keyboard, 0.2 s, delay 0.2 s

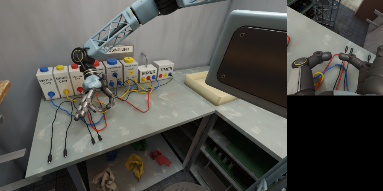R -156 436 497, 44 72 -54, -63 -18 -75, 19, tips 0 -22 158, 30 124 157, 0 20 160, -30 125 157. Camera 1332, 4 56 83, 100 -7 0

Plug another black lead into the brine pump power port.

> a8 f10 s12 i1 e4 x1
